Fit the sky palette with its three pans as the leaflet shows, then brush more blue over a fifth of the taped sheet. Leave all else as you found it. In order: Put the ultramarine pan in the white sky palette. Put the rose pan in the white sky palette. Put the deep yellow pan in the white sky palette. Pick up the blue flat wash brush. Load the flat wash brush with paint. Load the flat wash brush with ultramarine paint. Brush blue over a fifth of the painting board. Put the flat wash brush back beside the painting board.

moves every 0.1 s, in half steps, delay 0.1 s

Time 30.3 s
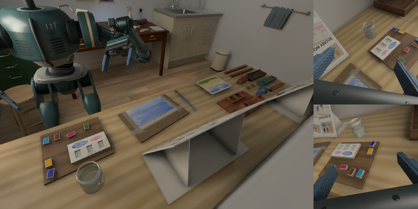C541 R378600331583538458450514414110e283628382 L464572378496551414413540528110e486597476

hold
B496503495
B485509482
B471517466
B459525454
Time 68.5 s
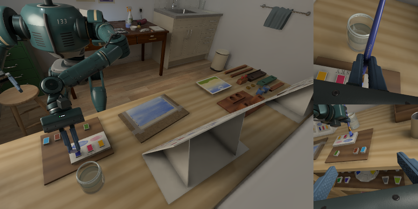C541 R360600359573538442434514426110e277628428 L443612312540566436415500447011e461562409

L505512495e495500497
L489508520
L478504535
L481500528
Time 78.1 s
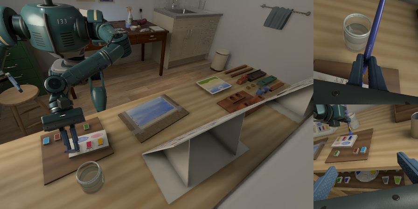C541 R360600359573538442434514426110e277628428 L440612315532565432410500457011e466561412

L493512506
L491512521e508494506
L486504535
L487500530
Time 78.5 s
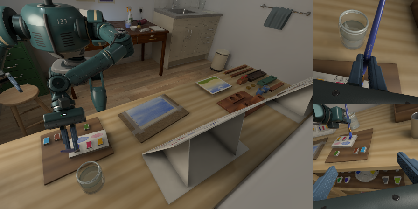C541 R360600359573538442434514426110e277629427 L439613317530565430408500460011e468560413

L495494512
L508492483
L516496465
L511508472
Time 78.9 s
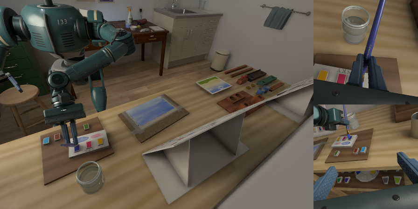C541 R360600359573538442434514426110e277628427 L439612318530566431408500460011e467560413

L502512493
L493508519
L484504535
L487500530
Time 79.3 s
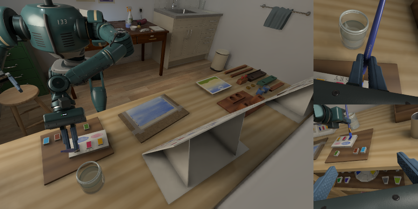C541 R360600359573538442434514426110e277628427 L439613317530565430408500460011e468561413

L495494512
L508492483
L516496465
L511508472
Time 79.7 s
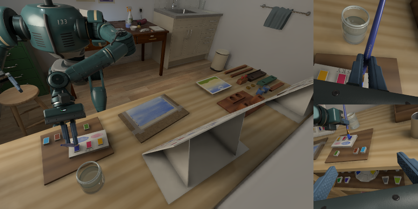C541 R360600359573538442434514426110e277628427 L439612318530566431408500460011e467560413

L502512493
L493508519
L486506535
L487506528
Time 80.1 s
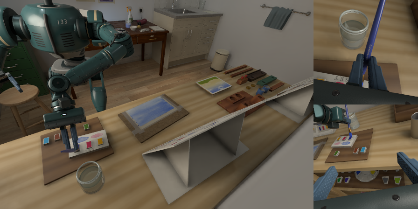C541 R360600359573538442434514426110e277628427 L439613317530565430408500460011e468561413

hold
hold
hold
L499498504e500490500
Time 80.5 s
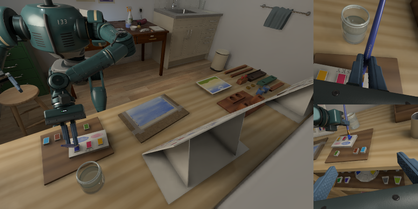C541 R360600359573538442434514426110e277628427 L438613320530565430408500460011e469561414

L499492502
L508492483
L517498464
L513506472
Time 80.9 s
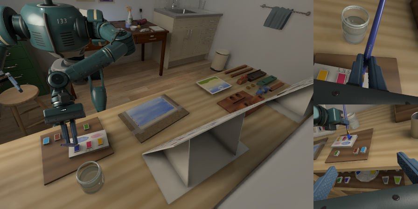C541 R360600359573538442434514426110e277628428 L439612318530566431408500460011e467560413

L500512494
L491508519
L484504535
L487500530
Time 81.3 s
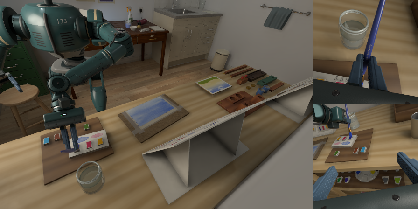C541 R360600359573538442434514426110e277628428 L438613317530565430408500460011e468561413

L495494512
L508492483
L517496464
L513506472
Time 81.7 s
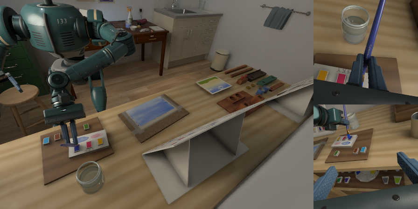C541 R360600359573538442434514426110e277628428 L439612318530566431408500460011e467561413

L502512493
L491508519
L484504535e513492509
L487500530
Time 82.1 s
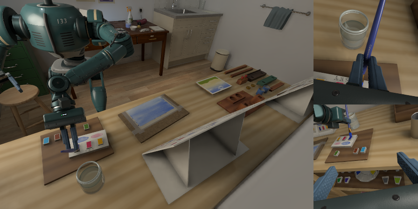C541 R360600359573538442434514426110e277628428 L438613317530565430408500460011e468561413

L495494512
L508492483
L517494464
L511506472
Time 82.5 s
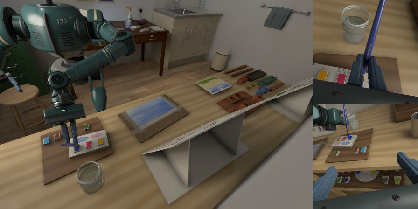C541 R360600359573538442434514426110e277628428 L439612318530566431408500460011e467560413

L500512494
L491510519
L486506535
L489506528
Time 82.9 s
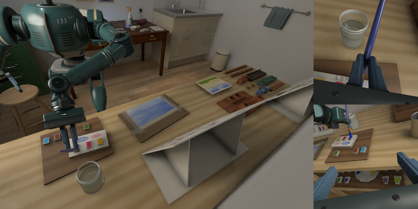C541 R360600359573538442434514426110e277628428 L438613317530565430408500460011e468561413

hold
hold
hold
L499494502
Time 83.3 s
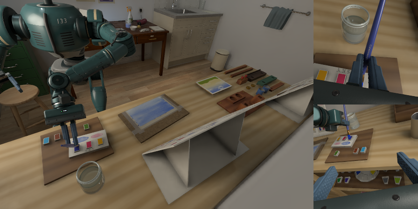C541 R360600359573538442434514426110e277628428 L437613320530565430408500460011e469561414

L503482505
L522468513500498500500
L544464524498494499500e532472527
L566474538498492499500
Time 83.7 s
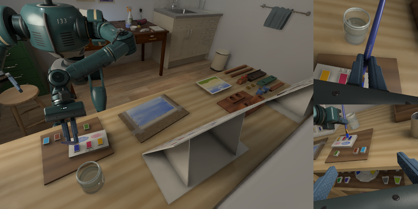C541 R360600359573538443434514426110e277628428 L440609322531565431409500459011e472557416

L584486550498490499500
L591496555498490499500
L593500556498490499500
L593504556498488499500e553498569
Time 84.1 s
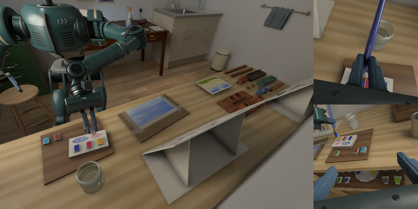C541 R360600359573538443434514426110e277628428 L457606332536563432412500453011e485557429

L593506556498488499500
L590506553498490499500
L593508554497490497500
L591510555497490497500
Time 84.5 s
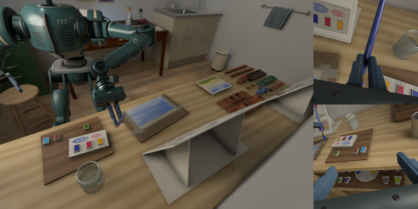C541 R360600359573538443434514426110e277628428 L477607344542562433415500447011e494558444

L589514553498488499500e529508569
L579516547499488498500e522508558
L564518539499490496500e514506544
L545522528497490497500
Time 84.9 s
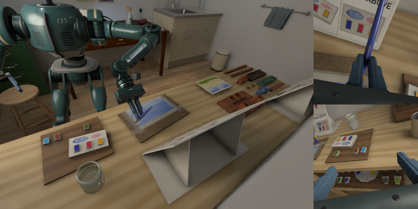C541 R360600359573538442434514426110e277628428 L494610354548560436420500440011e499560456

L527518518498492499500
L513512509
hold
hold
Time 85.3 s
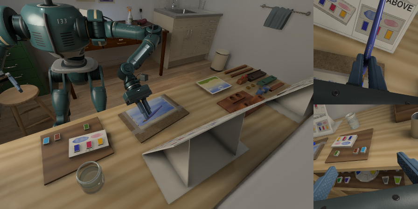C541 R360600359573538442434514426110e277628428 L500614357551559437423500437011e500561458

hold
L497508503
L494516508
L494518508
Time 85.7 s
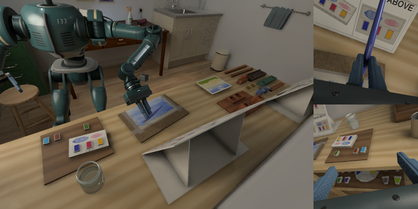C541 R360600359573538442434514426110e277628428 L499615358551559438423500437011e500561459

L494514508
L483508521
L470504537
L463506547
